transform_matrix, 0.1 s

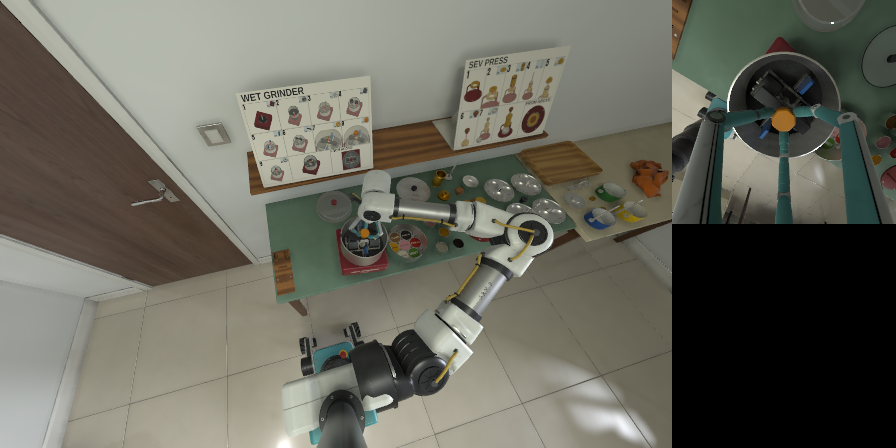R 488 -236 215, 0 0 -100, 7 -100 0, 32, tips 0 -23 199, 19 11 199, -19 11 199. Base. Camera 119 -24 1014, 48 -12 -87, -25 -97 0
matrix: 0.998 0.070 0.004 0.488 0.070 -0.998 0.004 -0.236 0.004 -0.003 -1.000 0.215; gripper: 0.032; thumb: 0.000 -0.023 0.199; index: 0.019 0.011 0.199; middle: -0.019 0.011 0.199
base: 0.000 0.000 0.000

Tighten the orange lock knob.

matrix: 0.988 -0.153 0.004 0.487 -0.153 -0.988 0.003 -0.236 0.003 -0.004 -1.000 0.216; gripper: 0.017; thumb: 0.000 -0.005 0.194; index: -0.003 0.001 0.191; middle: 0.002 -0.001 0.191
